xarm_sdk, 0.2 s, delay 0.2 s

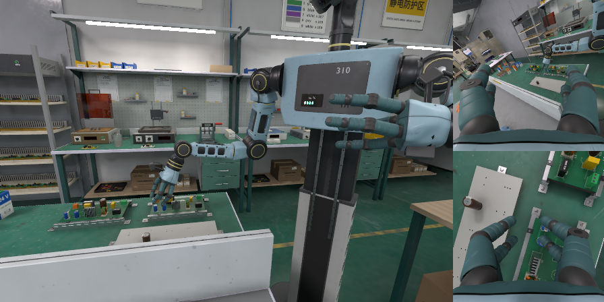R 395 -507 100, 45 -20 -87, -40 -92 0, 36, tips 19 -27 131, 19 26 131, -19 27 131, -19 -27 131. L 404 100 453, 6 -100 -7, -90 -2 -43, 112, tips 19 66 131, 19 -66 131, -19 -66 131, -19 66 131. Base. Camera 826 175 500, -76 -60 -25, -62 78 2
right.set_servo_cartesian([394.9, -507.1, 100.4, 179.7, -29.1, -23.3])
right.set_gripper_position(277)
right.move_thumb(18.6, -26.6, 131.3)
right.move_index(18.6, 26.1, 130.9)
right.move_middle(-18.6, 26.9, 131.1)
right.move_ring(-18.6, -26.8, 131.0)
left.set_servo_cartesian([404.1, 100.2, 452.6, -99.3, -64.1, -168.1])
left.set_gripper_position(850)
left.move_thumb(18.6, 66.1, 131.0)
left.move_index(18.6, -66.2, 131.0)
left.move_middle(-18.6, -66.2, 131.0)
left.move_ring(-18.6, 66.2, 131.0)
base.move(0.0, 0.0, 0.0)

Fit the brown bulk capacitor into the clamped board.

right.set_servo_cartesian([485.2, -436.8, 89.9, 179.9, -30.7, -3.6])
right.set_gripper_position(279)
right.move_thumb(18.6, -26.3, 131.5)
right.move_index(18.6, 25.8, 131.3)
right.move_middle(-18.6, 26.9, 131.0)
right.move_ring(-18.6, -27.8, 131.5)
left.set_servo_cartesian([404.1, 100.2, 452.6, -99.3, -64.0, -168.1])
base.move(-0.2, -0.1, 0.0)
